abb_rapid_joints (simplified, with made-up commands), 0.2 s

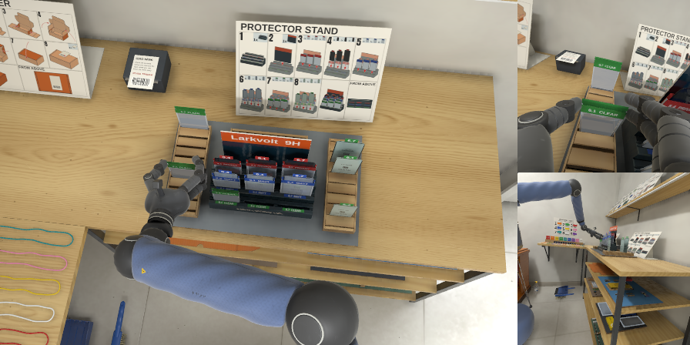R joints 116 -5 -122 85 -67 -36 -90, 999 168 992, 90 -11 -42, -6 -99 14, 72, tips 0 -48 177, 15 44 178, -15 49 178. Torso joints 535. Base. Camera 518 -47 2200, 36 0 -93, 1 -100 0
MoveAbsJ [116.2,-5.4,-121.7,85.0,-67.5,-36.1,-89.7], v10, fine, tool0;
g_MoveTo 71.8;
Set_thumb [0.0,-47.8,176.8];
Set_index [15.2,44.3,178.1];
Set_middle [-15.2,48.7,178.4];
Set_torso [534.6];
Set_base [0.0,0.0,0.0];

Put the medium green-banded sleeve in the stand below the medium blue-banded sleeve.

g_MoveTo 56.4;
Set_thumb [0.0,-45.5,176.5];
Set_index [15.2,44.9,178.1];
Set_middle [-15.2,45.0,178.4];
